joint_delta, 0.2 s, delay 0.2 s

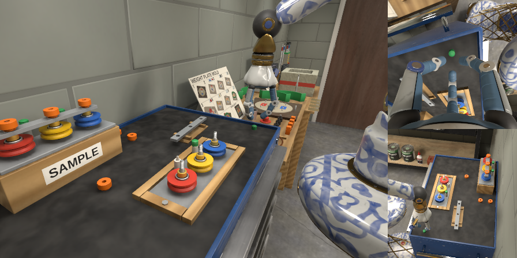R joints 84 31 82 124 -37 57 -115, 393 -97 57, 0 0 -100, -70 71 0, 30, tips 0 -23 147, 20 12 147, -20 12 147. Torso joints 574. Base. Camera 234 569 295, 45 -79 -41, -87 -50 1

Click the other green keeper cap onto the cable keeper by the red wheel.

R507504498501495499489499t500500499i500500500m500500500 B500500500
